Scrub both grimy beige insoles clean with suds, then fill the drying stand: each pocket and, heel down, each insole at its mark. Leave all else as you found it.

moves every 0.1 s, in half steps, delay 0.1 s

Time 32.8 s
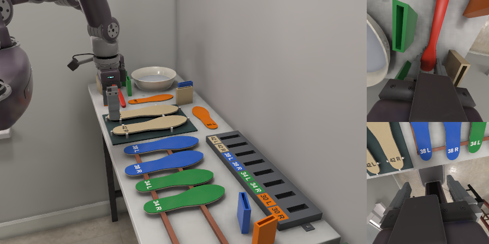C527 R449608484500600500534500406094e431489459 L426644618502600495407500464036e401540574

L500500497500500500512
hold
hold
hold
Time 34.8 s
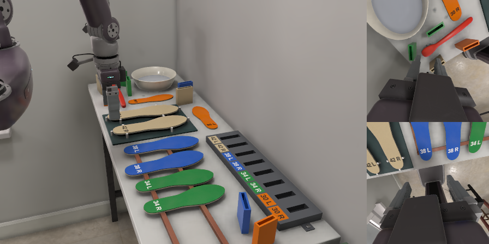C527 R449608484500600500534500406094e431489459 L426615618515599494458501409037e395514571

L494460491498464493500
L494460491499464494500
L493460490499462494500
L492458491499462494500
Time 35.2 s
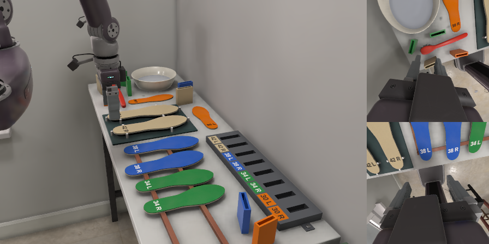C527 R449608484500600500534500406094e431489459 L425607616520598498485501401037e393506567

L493458492499462494500
L493460492499462494500
L493460492499462494500
L492460491499462494500
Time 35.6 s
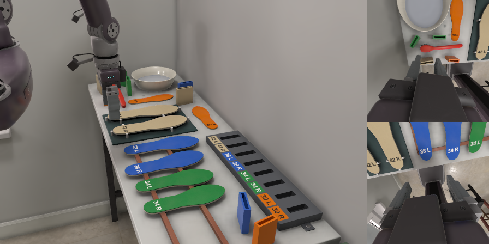C527 R449608484500600500534500406094e431489459 L424599615524597505514501401037e390498563

L492460491502462494500
L492460491502462494500
L493462492501462496500
L493478492501464496500
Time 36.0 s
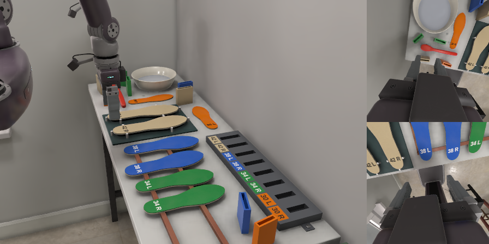C527 R449608484500600500534500406094e431489459 L423592614526596512538501407037e388490557

L492496494504464495500
L492516494504462495500
L492528494505462496500
L490534493505462496500
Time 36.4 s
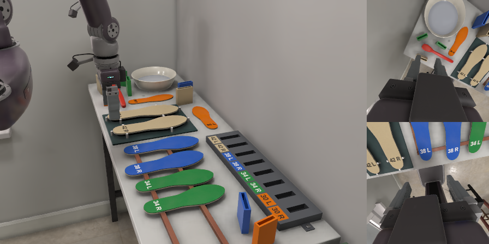C527 R449608484500600500534500406094e431489459 L421590613524595521565501424037e387487554

L490534493505462496500
L490534493504462495500
L489534494505462496500
L489532494504464498500
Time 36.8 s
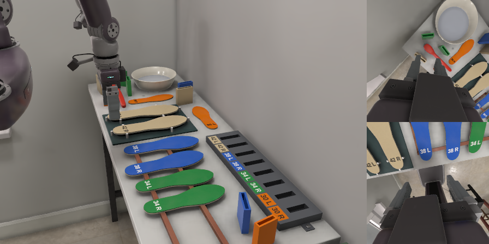C527 R449608484500600500534500406094e431489459 L420597612519593531583501445037e390489554

L495530494504468495500
L494528495505466496500
L489530491506464499500
L486532492507462500500
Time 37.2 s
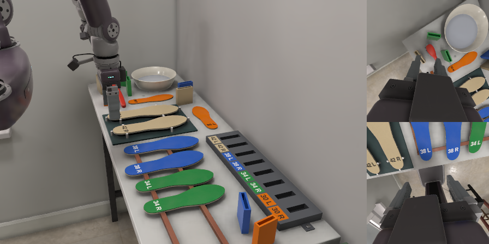C527 R449608484500600500534500406094e431489459 L418605612513592537594500467037e392495553

L486536492506460499500
L489538491506460499500
L489538491506460499500
L487536490506460499500
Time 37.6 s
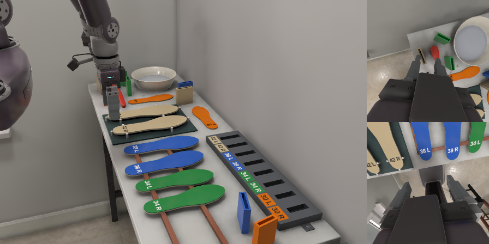C527 R449608484500600500534500406094e431490459 L416612610501590543600501495037e392508546

L487534490506462499500
L490534493507462500500e519540502
Re500502500 L492536494507462500500e521542506
L495532496506466499500
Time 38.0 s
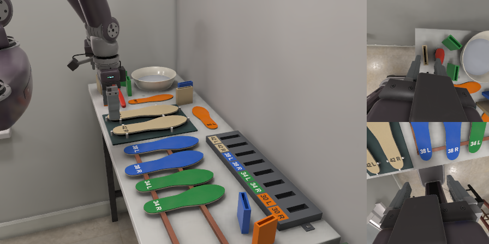C527 R449608484500600500534500406094e431490459 L414619609490589545598501519037e394517544

L495524496504472501500
L497514498503482500500
hold
hold
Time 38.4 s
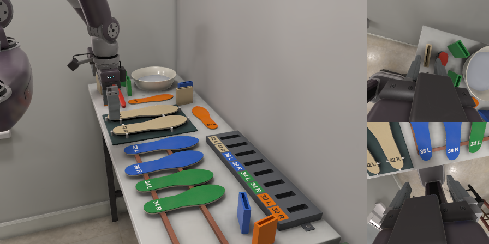C527 R449608484500600500534500406094e431490459 L413626609479587545591501542037e398524545

hold
hold
L494514505
L490530513502500501500
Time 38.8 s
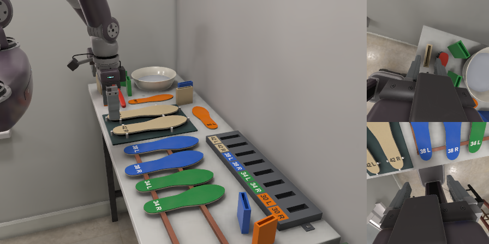C527 R449608484500600500534500406094e431490459 L413626609479587545590500543037e398524545

L489536517
L491532516
L494518508
hold
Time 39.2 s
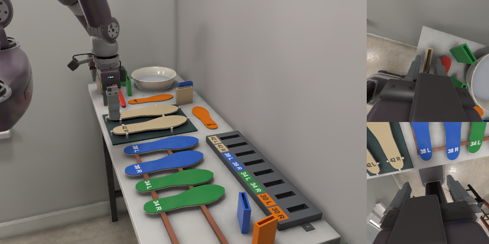C527 R449608484500600500534500406094e431490459 L411634612478587545590501543037e398531549

L500496497
L498498496500500500475
hold
hold
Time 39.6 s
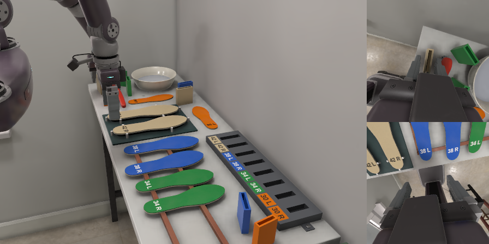C527 R449608484500600500534500406094e431490459 L411634613478587545590500543035e398532549

hold
hold
L500496497500500500496
hold
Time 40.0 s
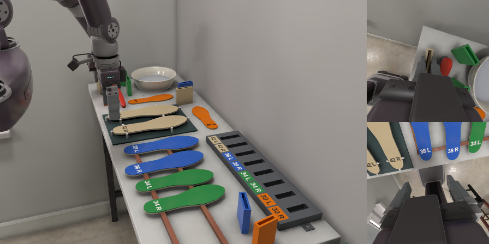C527 R449608484500600500534500406094e431490459 L411634613478587545590501543015e398532549

hold
L498498499
L498494499
L495476496
